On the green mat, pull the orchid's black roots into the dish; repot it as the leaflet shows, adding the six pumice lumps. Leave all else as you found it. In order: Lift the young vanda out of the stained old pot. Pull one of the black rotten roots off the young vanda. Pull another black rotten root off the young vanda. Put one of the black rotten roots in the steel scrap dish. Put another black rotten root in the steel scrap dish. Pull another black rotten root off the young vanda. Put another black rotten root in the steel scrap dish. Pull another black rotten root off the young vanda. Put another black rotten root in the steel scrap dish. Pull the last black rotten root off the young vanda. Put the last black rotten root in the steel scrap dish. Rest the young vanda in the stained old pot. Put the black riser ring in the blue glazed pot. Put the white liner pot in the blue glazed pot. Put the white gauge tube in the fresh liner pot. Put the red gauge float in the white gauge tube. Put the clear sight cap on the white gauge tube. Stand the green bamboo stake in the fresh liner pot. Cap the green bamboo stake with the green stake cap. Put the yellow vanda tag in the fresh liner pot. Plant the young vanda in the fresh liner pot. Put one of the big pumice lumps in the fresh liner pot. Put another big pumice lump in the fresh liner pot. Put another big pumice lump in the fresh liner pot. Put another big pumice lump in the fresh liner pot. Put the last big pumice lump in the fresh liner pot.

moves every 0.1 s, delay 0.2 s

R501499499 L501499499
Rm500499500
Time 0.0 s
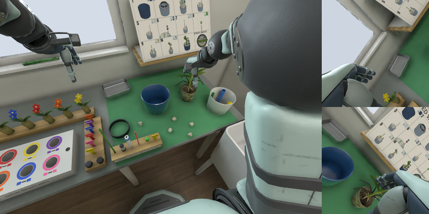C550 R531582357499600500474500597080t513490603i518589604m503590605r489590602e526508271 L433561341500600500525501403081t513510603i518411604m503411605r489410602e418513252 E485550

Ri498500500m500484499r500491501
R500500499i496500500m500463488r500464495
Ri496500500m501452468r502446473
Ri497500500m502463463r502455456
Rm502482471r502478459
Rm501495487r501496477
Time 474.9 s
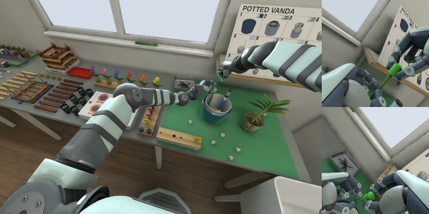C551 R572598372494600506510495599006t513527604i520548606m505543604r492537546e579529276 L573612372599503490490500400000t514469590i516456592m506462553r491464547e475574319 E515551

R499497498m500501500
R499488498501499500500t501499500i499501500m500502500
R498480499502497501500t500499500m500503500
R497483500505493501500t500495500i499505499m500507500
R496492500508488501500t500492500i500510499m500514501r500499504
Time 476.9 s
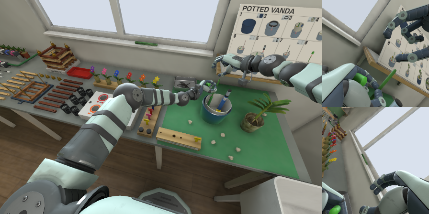C551 R567589377473588539451453573034t513516604i519563605m505563605r492534555e597540272 L573612372599503490490500400000t514469590i516456592m506462553r491464547e475574319 E515551

Rt513505500i501509500m500504501r500500501
Rt534523494i502527497m500518503r500499513
Rt544540481i503546486m499546496r497521540
Rt532554467i502544481m498558483r494564540
Rt503555461i501532480m498546479r493583517
Rt490537472r496568492
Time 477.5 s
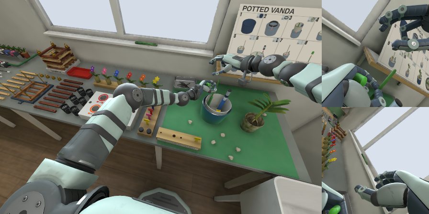C551 R567589377473588539451453573042t558550590i522604596m505604604r489550594e597540272 L573612372599503490490500400000t514469590i516456592m506462553r491464547e475574319 E515551

Ri500507493m500508492
Rt492505498m500504496
Rt496502500i500502497r500506494 Lt501495498i501506496
Rt498501500 L498499499t500498500i500502499
Rt499501500m500501499 Lt500501500i500499500
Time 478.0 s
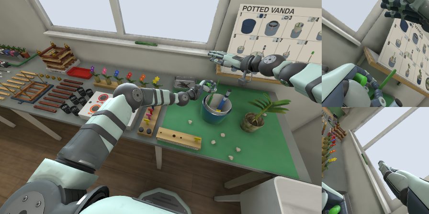C551 R567589377473588539451453573026t547586563i523620582m504629586r485618585e597540272 L573612372599503490490500400000t514469590i516456592m506462553r491464547e475574319 E515551

Ri500499500m500501498
Ri500500501 L498499499i500499500
Lt500501500i500499500
Rm500501498 Lt500503500i500497500
Rt501500500m500501498 Lt500507500i499491499m500501503r500501503
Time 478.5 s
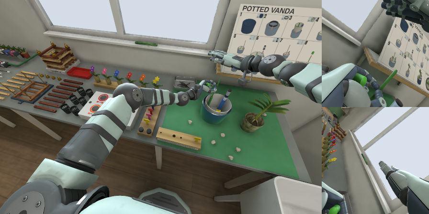C551 R567589377473588539451453573025t547587563i523621581m504628587r485621582e597540272 L573612372599503490490500400000t514470590i516455592m506462553r491464547e475574319 E515551

Ri500501499m500501499 L497498499t500508501i499490500m500501506r500501504
Rm500502497 L489498499t500505500m500501507r500500505
L479499500m500501506r501501505
Rt499500500 L474501502m500500504r501501504
L474504504500498501500t500499500r500501504
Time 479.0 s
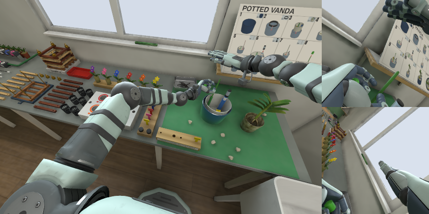C551 R567589377473588539451453573025t547587563i523622580m504628587r485621582e597540272 L568612373599503490490500400011t514478590i515445592m506464559r491465552e472572320 E515551

Rm500502497 L476512507501495502500m500499502
L479519510501492503500
L481524512500490504500
Rm500502497 L482526513500490504500
L483527512500490505500
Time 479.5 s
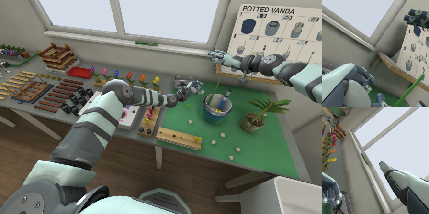C551 R567589377473588539451453573025t546587563i523622580m504627588r485621582e597540272 L556620378600508501501500400010t514477591i515444592m506463562r491466555e466573322 E515551

L485527510499490506500
L490526508499491508500
L494526505499493510500
L497524502498494510500
L499524501498494510500
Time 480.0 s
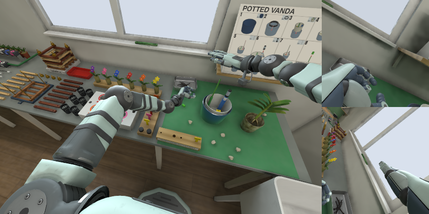C551 R567589377473588539451453573024t546587563i523622580m504627589r485621582e597540272 L550636384596522517518500402010t514477591i515444592m506463562r491466556e467579321 E515551

L500524501498495511500
L500523501497495511500
L499522500498495509500
L499520499499497507500
L499516500499498504500
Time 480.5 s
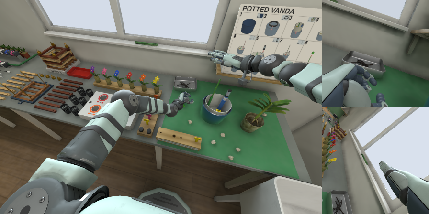C551 R567589377473588539451453573024t546587563i523622580m504627589r485621582e597540272 L549650385588540525527500404010t514477591i515444592m506463562r491466556e472583319 E515551

L500512500
L500506499
hold
hold
Lr501500500
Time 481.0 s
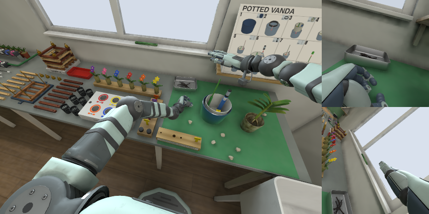C551 R567589377473588539451453573024t546587563i523622580m504627589r485621582e597540272 L550656385586544526529500404010t514477591i515444592m506463562r491466556e474587318 E515551

hold
L498499499
L498499500
hold
hold
hold
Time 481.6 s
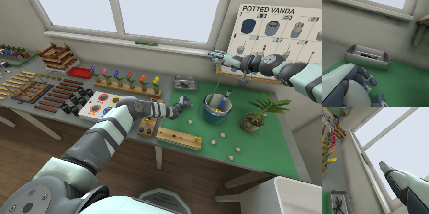C551 R567589377473588539451453573025t546587563i523622580m504627589r485621582e597540272 L549656386586544526529500404010t514476590i515444592m506463562r492466556e474588318 E515551

L499486499
L498474498500501502500
L495473498500504506500
L493480498499507511500
L491485498499508514500
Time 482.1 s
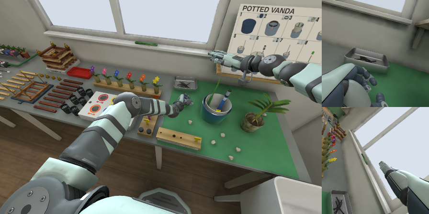C551 R567589377473588539451453573025t546587563i523622580m504627588r485621582e597540272 L549649385585546525527501404010t514476590i515444592m506463562r492466556e471579320 E515551

L492488498499509516500
L492489498499509516500
L492489497499509515500
L492489497500509515500
L492489497500509516500
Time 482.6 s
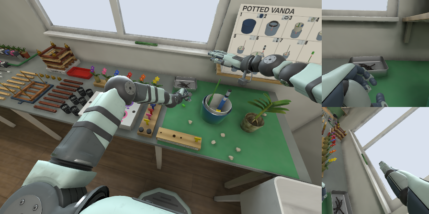C551 R567589377473588539451453573025t546587563i523622580m504627588r485621582e597540272 L545643385573568511511505401010t514476590i515444592m506463562r492466556e471564320 E515551

L492489498499509516500
L492490498499509515500
L492490497499509515500
L493490497499509515500
L494491498499508513500
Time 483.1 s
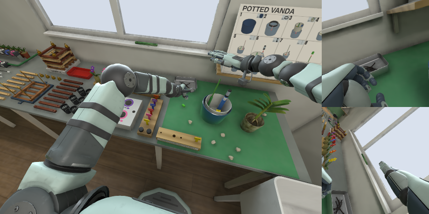C551 R567589377473588539451453573025t546587563i523622580m504627588r485621582e597540272 L541638383551586499492504400010t514476590i515444592m506463562r492466556e474554317 E515551

L495493498499506510500
L497496498500503506500
hold
L499498499500500500500
hold
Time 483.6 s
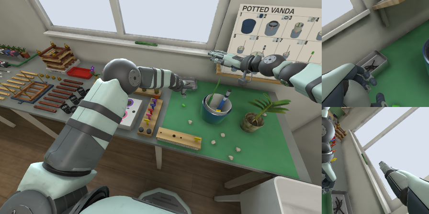C551 R567589377473588539451453573025t546587563i523622580m504627588r485621582e597540272 L538635382533594494480500402010t514476590i515444592m506463562r492466556e477551315 E515551

L499499499
Lt501503503i499496504m499500503
Rm500502497 Lt500511511i500486512m499496519
Lt501524514i501474513m499481536
Lt499528510i505473508m499454538
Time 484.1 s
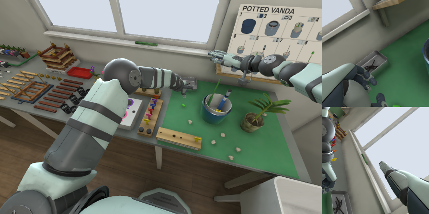C551 R567589377473588539451453573025t546587563i523622580m504627588r485621582e597540272 L538635382533594493480500402015t515480594i514440597m505463567r492466556e477551315 E515551

Lt499523503i505481501m499456525
Lt498513499i505491499m502464508
Lt499506499i502497499m502483500
Lt499503499
hold
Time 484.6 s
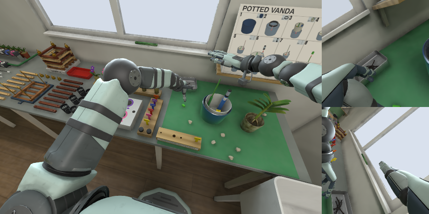C551 R567589377473588539451453573025t546587563i523622580m504627588r485621582e597540272 L538635382533594493480500402081t513509604i520412605m505413606r492466556e477551315 E515551

L498499499500501500500t500495501i500502500m500502500
L498501498501505502500t500491501i500505500m500506500
L499503498503510505500t500488501i500508500m500509500
L500504498504514506500t500488500i501508499m500511500
L500504498504516506500t500488500m500511500
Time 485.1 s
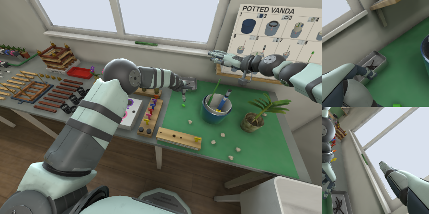C551 R567589377473588539451453573025t546587563i523622580m504627588r485621582e597540272 L538636382529595493473501404072t513502604i519419607m505416605r492466556e477551315 E515551

L499505497504516507500t500489500i500506499m500511500
L499505497504516507500t500488500i500507500m500511500
L498505497504516507500t500493500i500510500m500512500
L499504497505516507500t500496500i500511500m500507500
L499504496505517507500t500497500i500505500m500505500
